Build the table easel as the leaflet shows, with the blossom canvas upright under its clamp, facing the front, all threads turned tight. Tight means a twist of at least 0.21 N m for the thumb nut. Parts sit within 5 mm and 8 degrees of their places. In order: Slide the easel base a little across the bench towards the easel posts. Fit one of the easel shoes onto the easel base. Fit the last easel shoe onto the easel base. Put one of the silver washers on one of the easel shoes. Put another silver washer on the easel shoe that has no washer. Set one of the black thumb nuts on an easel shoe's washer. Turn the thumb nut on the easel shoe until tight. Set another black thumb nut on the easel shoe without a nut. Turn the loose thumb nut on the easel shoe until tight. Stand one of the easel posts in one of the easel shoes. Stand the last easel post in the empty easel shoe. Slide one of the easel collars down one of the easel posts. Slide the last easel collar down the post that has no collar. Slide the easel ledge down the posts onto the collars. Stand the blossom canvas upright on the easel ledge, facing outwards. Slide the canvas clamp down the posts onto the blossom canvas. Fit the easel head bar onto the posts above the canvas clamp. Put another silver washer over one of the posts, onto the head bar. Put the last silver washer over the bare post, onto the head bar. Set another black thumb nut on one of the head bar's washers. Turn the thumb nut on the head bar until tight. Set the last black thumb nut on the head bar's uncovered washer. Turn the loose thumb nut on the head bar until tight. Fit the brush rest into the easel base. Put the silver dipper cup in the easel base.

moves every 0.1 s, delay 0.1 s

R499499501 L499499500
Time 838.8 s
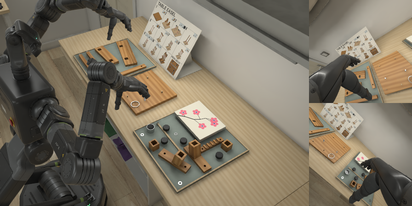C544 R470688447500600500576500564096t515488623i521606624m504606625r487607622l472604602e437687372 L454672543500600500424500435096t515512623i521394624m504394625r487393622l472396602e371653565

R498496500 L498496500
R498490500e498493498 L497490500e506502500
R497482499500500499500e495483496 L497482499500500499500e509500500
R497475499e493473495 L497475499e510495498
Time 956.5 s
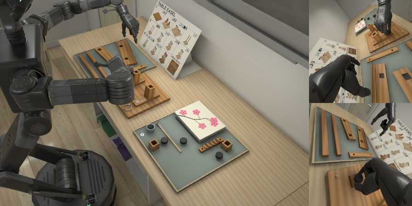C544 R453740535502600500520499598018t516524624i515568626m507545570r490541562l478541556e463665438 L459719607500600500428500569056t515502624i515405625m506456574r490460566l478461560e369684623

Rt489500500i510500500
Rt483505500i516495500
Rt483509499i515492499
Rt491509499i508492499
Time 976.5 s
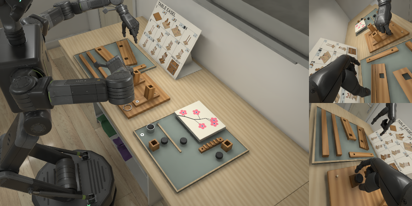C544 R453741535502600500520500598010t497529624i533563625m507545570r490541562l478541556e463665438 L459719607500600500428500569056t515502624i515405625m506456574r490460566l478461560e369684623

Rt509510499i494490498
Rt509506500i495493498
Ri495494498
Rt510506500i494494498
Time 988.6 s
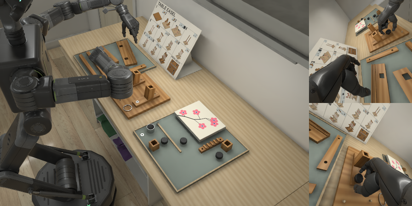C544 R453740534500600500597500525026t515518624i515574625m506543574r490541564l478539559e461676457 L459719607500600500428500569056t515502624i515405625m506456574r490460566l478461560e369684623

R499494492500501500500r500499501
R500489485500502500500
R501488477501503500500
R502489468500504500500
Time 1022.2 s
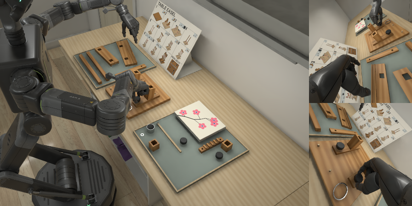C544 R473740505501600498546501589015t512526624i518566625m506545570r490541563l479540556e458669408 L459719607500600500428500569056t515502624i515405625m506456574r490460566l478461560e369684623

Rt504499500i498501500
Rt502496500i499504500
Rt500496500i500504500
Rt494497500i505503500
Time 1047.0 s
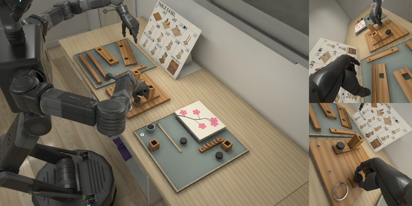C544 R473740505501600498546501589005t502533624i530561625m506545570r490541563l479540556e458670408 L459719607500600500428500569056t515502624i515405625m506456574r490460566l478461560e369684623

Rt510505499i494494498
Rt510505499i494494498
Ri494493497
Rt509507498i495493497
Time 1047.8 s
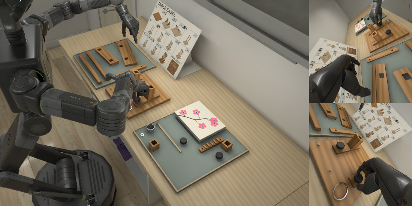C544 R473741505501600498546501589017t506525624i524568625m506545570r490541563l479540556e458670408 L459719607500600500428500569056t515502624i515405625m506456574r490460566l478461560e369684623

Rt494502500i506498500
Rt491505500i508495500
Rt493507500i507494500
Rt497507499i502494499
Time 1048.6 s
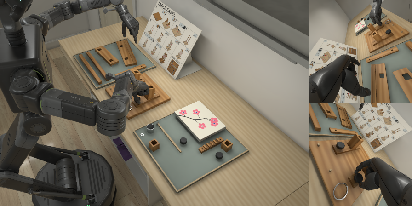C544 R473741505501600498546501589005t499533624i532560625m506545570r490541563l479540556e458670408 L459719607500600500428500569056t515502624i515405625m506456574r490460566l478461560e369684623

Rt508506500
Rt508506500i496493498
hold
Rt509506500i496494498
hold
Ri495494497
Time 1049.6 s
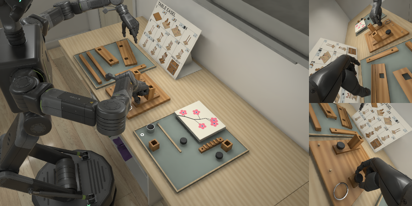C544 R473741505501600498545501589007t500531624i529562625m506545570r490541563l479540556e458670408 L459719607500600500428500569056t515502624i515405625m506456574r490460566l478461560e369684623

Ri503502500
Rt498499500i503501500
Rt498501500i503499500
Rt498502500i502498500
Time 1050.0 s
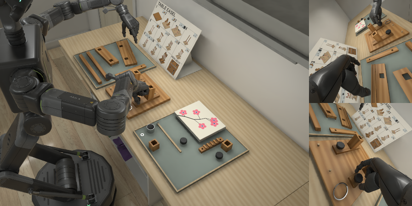C544 R473741505501600498546501589012t498528624i533565625m506545570r490541563l479540556e458670408 L459719607500600500428500569056t515502624i515405625m506456574r490460566l478461560e369684623

Rt500503500i500497500
Rt503506500i497495499
Rt507509499i494491498
Rt508510499i493490498
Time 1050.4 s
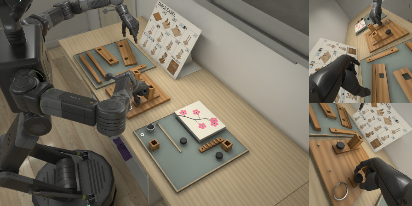C544 R473741505501600498546501589007t497531624i533561625m506545570r490541563l479540556e458670408 L459719607500600500428500569056t515502624i515405625m506456574r490460566l478461560e369684623

Rt509506500i495493498
hold
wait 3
Rt508505500
hold
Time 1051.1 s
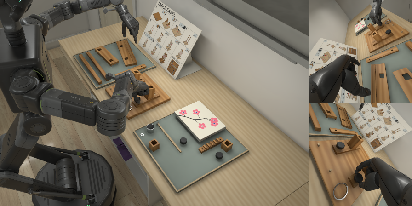C544 R473741505501600498546501589006t500532624i531560625m506545570r490541563l479540556e458670408 L459719607500600500428500569056t515502624i515405625m506456574r490460566l478461560e369684623

Ri495493498
hold
Rt505507499i496493498
Rt501502500i501498499
Rt497498500i503502500
Rt498496500i502504500
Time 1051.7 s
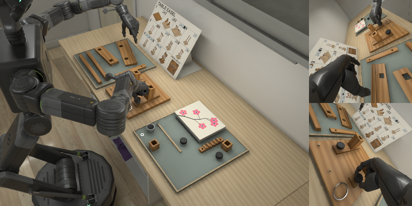C544 R473741505501600498545501589006t499532624i531561625m506545570r490541563l479540556e458670408 L459719607500600500428500569056t515502624i515405625m506456574r490460566l478461560e369684623

Rt503494500i497507500
Rt510492500i490508500
Rt515493500i486507500
Rt499500500i501500500
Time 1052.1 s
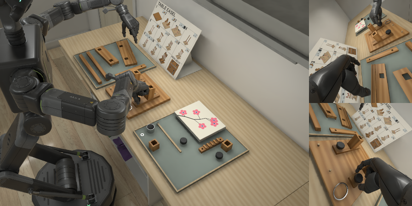C544 R473741505501600498546501589016t502526624i528568625m506545570r490541563l479540556e458670408 L459719607500600500428500569056t515502624i515405625m506456574r490460566l478461560e369684623

Rt500501500i499500500m500499501r500500501
Rt506499500i494501500m500499504r500499503l500500502
Rt510497500m500499504
R499499499501500501500t506508500i493502500l500499503
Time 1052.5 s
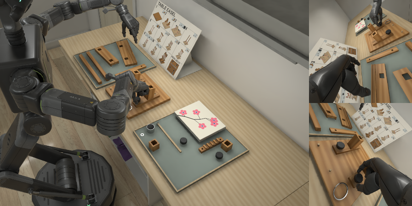C544 R473741505501600498546501589019t508524624i522571625m506544572r490541564l479540557e458670408 L459719607500600500428500569056t515502624i515405625m506456574r490460566l478461560e369684623

R499499499502500501500t502506500i497497500r500500501
R500499498502500501500t501502500i499496500
R500499499502500501500t501499499i500495500
Ri500495500
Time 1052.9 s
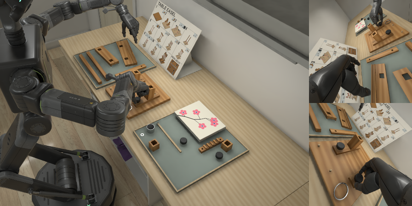C544 R473741505500600500546500589017t515525625i515570625m506544574r490540566l479539560e458670407 L459719607500600500428500569056t515502624i515405625m506456574r490460566l478461560e369684623

Rt501512498i501491498m500500499l500500499
Rt502527492i503479493m500500497r500500497l500500497
Rt504539485i505468486l501500497
Rt505539483i506467484m500500497r500500497
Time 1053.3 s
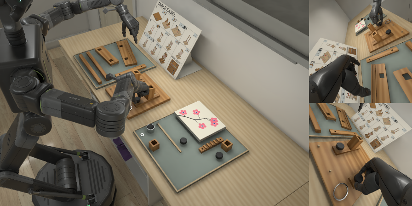C544 R473741505499600500546500589014t515526624i515566625m506544573r490540565l478539558e458670407 L459719607500600500428500569056t515502624i515405625m506456574r490460566l478461560e369684623

R499498499500502500500i505466484m500500497r500500497l501501498
R499499500500507500500m500500497l501500498
R499499500500513500500m500500497r500500497l500500498
R499498500500516500500m500500497r500500497l500500498
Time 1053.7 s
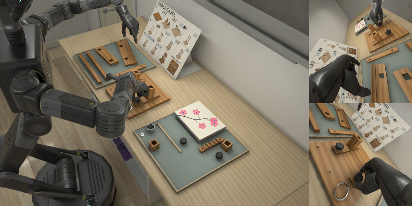C544 R473741505499600500549500587013t514527624i516566625m506544569r490540561l479540555e458671407 L459719607500600500428500569056t515502624i515405625m506456574r490460566l478461560e369684623

R500498499500517500500
R500498499500517499500m500500497r500501497l500501498
R500498499500518499500
R500499499500518499500t510538483m500501497l500501498
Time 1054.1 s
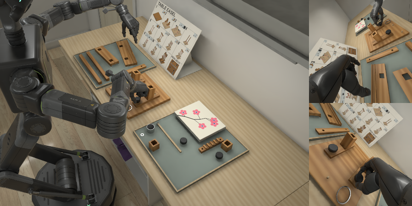C544 R473741505499600501566500575013t511528624i517566625m506544566r490540558l479540553e458674409 L459719607500600500428500569056t515502624i515405625m506456574r490460566l478461560e369684623

R500499499500517500500e504501511
R500498499500517500500t511538483i504466484r499501499l500501499
R500498499500517500500
R500498499500518500500
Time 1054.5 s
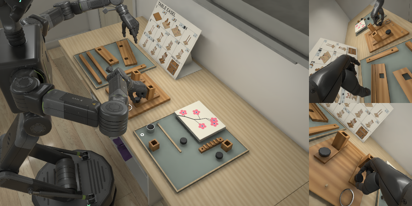C544 R473741505500600501581500559013t511528624i517566625m506545563r490541557l478541551e459675412 L459719607500600500428500569056t515502624i515405625m506456574r490460566l478461560e369684623

R500499498500518500500t512538483r500502499
R500499498499517500500
R500499498499517499500
R500499499499518500500
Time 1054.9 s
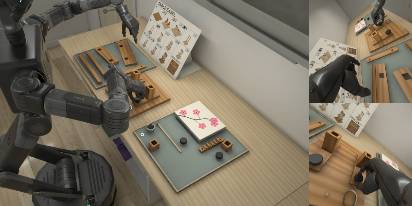C544 R473741505500600501592500539013t512527624i517566625m506545563r490543556l478542551e461677417 L459719607500600500428500569056t515502624i515405625m506456574r490460566l478461560e369684623

R500498498500517500500
R500498498500513500500
R500499498500509499500t514539483
R500499498500507500500
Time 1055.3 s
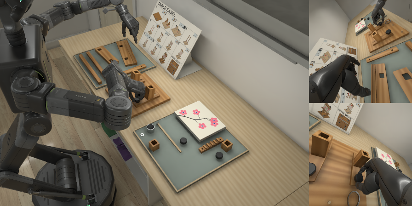C544 R473741505500600501598500520013t511527624i517566625m506545563r490543556l478542551e461679422 L459719608500600500428500569056t515502624i515405625m506456574r490460566l478461560e369684623

R500498498500506500500
R500499498500506500500
R500499498500506500500
R500499498500507500500t515539482e501497507
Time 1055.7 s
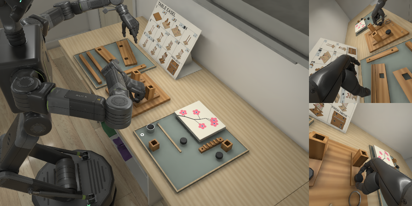C544 R473741505500600501599500513013t511527624i517566625m506545563r490543556l478542551e462680424 L459719607500600500428500569056t515502624i515405625m506456574r490460566l478461560e369684623

R500499498500507500500
R500498498499507500500
R500499498499506500500
R500499499500506500500t516539482
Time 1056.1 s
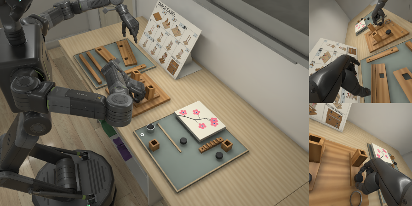C544 R473741505500600501600500505013t512527624i517566625m506545563r490543556l478542551e462679426 L459719607500600500428500569056t515502624i515405625m506456574r490460566l478461560e369684623

R500499498500506500500
hold
hold
Rt514535485i503468485
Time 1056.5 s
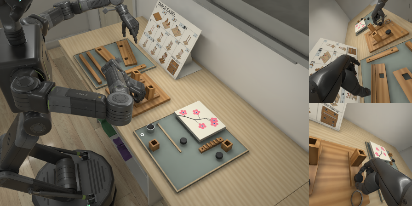C544 R473741505500600500600500499014t512527624i517566625m506545563r490543556l478542551e462680427 L459719607500600500428500569056t515502624i515405625m506456574r490460566l478461560e369684623

Rt508517496i501485496
Rt500499500i499500500
Ri499501500
R499499499t500499500i499502500
Rt501499500i500502500
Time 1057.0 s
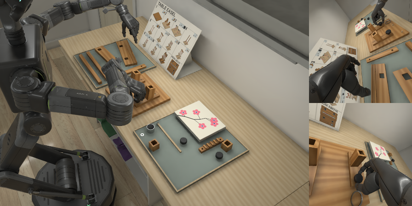C544 R473741505500600500600500498018t511524625i517568626m506545563r490543556l478542551e462680427 L459719607500600500428500569056t515502624i515405625m506456574r490460566l478461560e369684623

Rt501497500i500504500
Rt502492499i499508500m500499505r500498504l500498504
Rt502494500i498506500m500499506r500499503l500499503
Rt502497500i498502500m500500506r500498506l501498506
Rm500500506l501500503
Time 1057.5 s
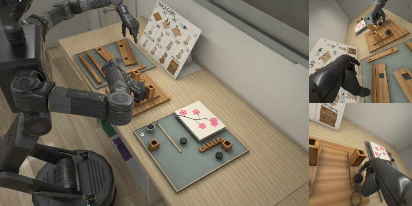C544 R473741505500600500600500498027t513518624i516575626m506544567r490542558l478540554e462680428 L459719607500600500428500569056t515502624i515405625m506456574r490460566l478461560e369684623

Rt501501500m500500505l500500503
Rr500500502l500500502
Rm500500502r500500502
Rr500500502
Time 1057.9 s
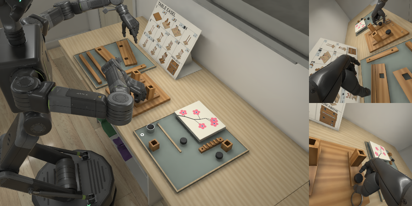C544 R473741505500600500600500498026t515518624i515575626m506544573r490540564l478540558e462680428 L459719607500600500428500569056t515502624i515405625m506456574r490460566l478461560e369684623

Rr500500502l501500501
Rr500500502
Lt500502500i501498500m500500506
Rl500499501 Lt500505500i504494500m499495525
Lt500508499i506492499m499470544
Lt500508499i507493499m498448541
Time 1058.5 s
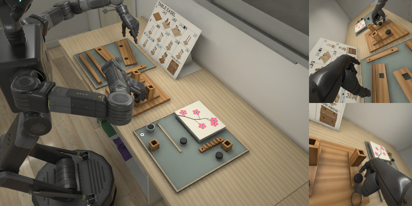C544 R473741505500600500600500498026t515518624i515575626m506544574r490540566l479539560e462680428 L459719607500600500428500569063t515506624i518400625m506455593r490460566l478461560e369684623

Lm499450524
Lm502466505
Lm502484500
hold
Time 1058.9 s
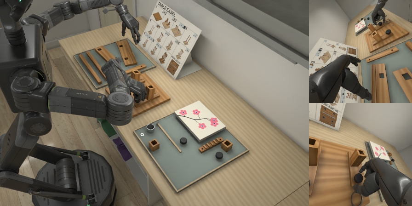C544 R473741505500600500600500498026t515518624i515575626m506544574r490540566l479539560e462680428 L459719607500600500428500569096t515512623i523394624m505398626r490460566l478461560e369684623

hold
R501490497500499499500 L489501492500505500500t500492501i500504501m500504499
R503480494500498500500 L478505486500512500500t500486501i500509501m500510499
R506468488500496500500 L466507479500520500500t500485501i500512501m500511500
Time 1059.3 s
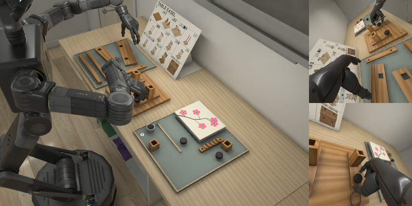C544 R473739504500600500600500499026t515518624i515575626m506544574r490540566l479539560e462679427 L457719606500600500431500572095t515507624i523397625m506397625r490460566l478461560e368684623

R507462483501494500500 L462508476500525500500t500487500i500511500m500513500
R512455476501491500500 L463507476500528500500t500487500i500511500m500512500
R515452472500489500500e490470458 L467506479500529500500t500486500i500510500m500512500
R518450468500486500500 L471505481500529500500t500486500i500511500m500512500
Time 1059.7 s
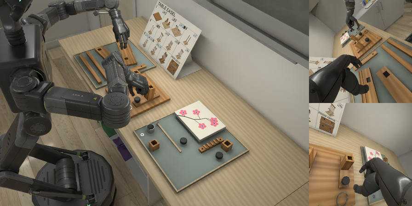C544 R477724498500600501600500508026t515518624i515575626m506544574r490540566l479539560e461672418 L444723598501600500457500590061t515489624i523413626m506413625r490460566l478461560e361685625

R518451466500484500500 L474505483500529501500t500490500i500511500m500512500
R519453464500481500500 L475505485500529501500t500498500i500511500m500511500
R520455462500480500500 L477504485500529501500t500499500i500505500m500505500
R522458460500480500500 L477504485500529500500t500501500m501500500
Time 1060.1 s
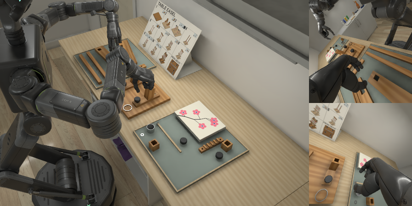C544 R484706485500600500596500529026t515518624i515575626m506544574r490540566l479539560e454663400 L434725593500600500494500600037t515479624i523427626m506428625r490460566l478461560e361686624

R523459458500480500500 L477504485500530500500t501490498i500505499m500503499r500500498l500500499
R524463456500480500500 L477504486500529501500t500499500i500503500m500502500r500500499l501500500e506501499
R524465455500481500500 L477504485500529501500t500495499i500504499m500503499l501500499
R526467454500483500500 L476505484500529501500t500503501i500499500m500500501r500500501l501500500
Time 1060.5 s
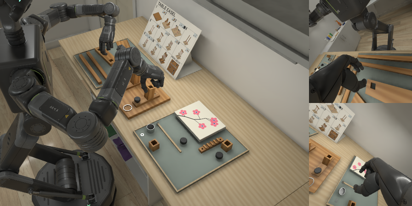C544 R492692469500600500585500553026t515518624i515575626m506544574r490540566l479539560e444661386 L426727587500600500532500595030t515475624i523430625m506430625r490460565l479461559e363687624

R526469454500485500500 L474506484500529500500
R526470454500487500500e489494490 L471508483500529500500
R524471456500490500500e493494494 L468509481500528500500t500501500
R519474465500493499500 L466512479500526501500
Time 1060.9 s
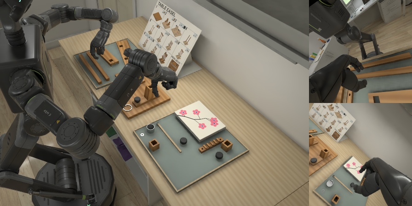C544 R502680452499600501573500568026t515518624i515575626m506544574r490540566l479539560e439660380 L416730581501600500565500576032t515477624i523430625m506430626r490460566l479461559e364688623

R512480476500495499500 L467513480500523501500
R506489488 L474515485500518501500
L483514491500512500500
L492509496
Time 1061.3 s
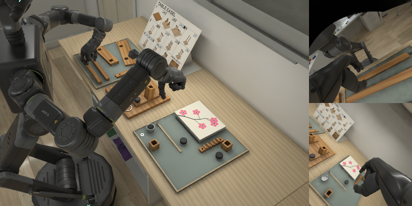C544 R507674443500600501569499572026t515518624i515575626m507544574r490540566l479539560e438659379 L404735574500600500584500555032t515477624i523429625m506430626r490460566l479461559e363690623

hold
hold
hold
hold
L500508501499501500500
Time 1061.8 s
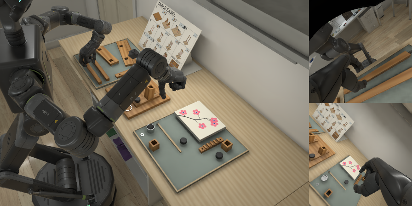C544 R507674443500600501569499572026t515518624i515575626m506544574r490540566l479539560e438658379 L403737574500600500585500552032t515477624i523429625m506430626r490460566l479461559e362691623

L500516503499501501500
L500521503
L500518502
L500512500
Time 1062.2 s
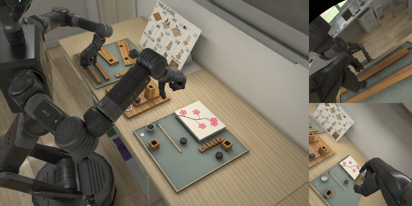C544 R507674443500600501569499572026t515518624i515575626m506544574r490540566l479539560e438658379 L403742574499600499586501552032t515477624i523429625m506430626r490460566l479461559e362693622

hold
hold
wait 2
L499501500
L499504500
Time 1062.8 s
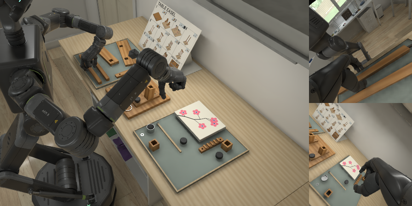C544 R507674443500600501569499572026t515518624i515575626m506544574r490540566l479539560e438658379 L404745574499600499586501552032t515477624i523429625m506430626r490460566l479461559e362694622

L499506500
L500506500
L500505500
L499505500
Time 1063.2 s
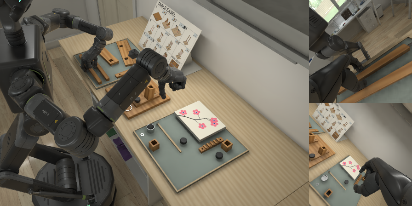C544 R507674443500600501570499572026t515518624i515575626m506544574r490540566l479539560e438658379 L404747574499600499586501552032t515477624i523429625m506430626r490460566l479461559e362695622

L499503500
hold
hold
Lt500497500i500502500m500504500
Lt500492500i500508500m500509500
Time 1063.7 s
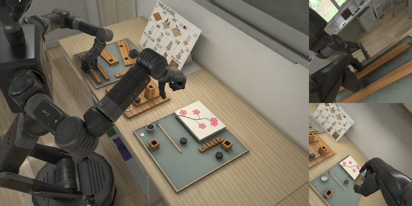C544 R507674443500600501570499572026t515518624i515575626m506544574r490540566l479539560e438658379 L403748574499600499586501552032t515477624i523429625m506430626r490460566l479461559e362695622

Lt500488500i500511500m500511499
Lt500493500i500507500m500506499
R499499500 Lt500501500i500505500m500500499
Lt501488496i499506498m500507497r500500499l500500499
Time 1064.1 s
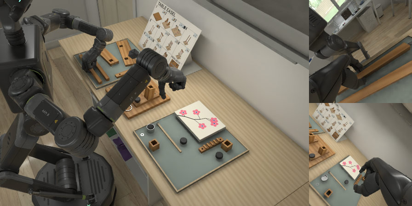C544 R507674443500600501569499572026t515518624i515575626m506544574r490540566l479539560e438658379 L403748574499600499586501552018t515470625i524438626m506437626r490460566l479461559e362695622

Lt503474489i498512495m499514494r500500497l500500498
Lt504463483i497517493m499518492l500500497
Li497517493r500500497
Li497518493r500500497l501500497
Lr500500497
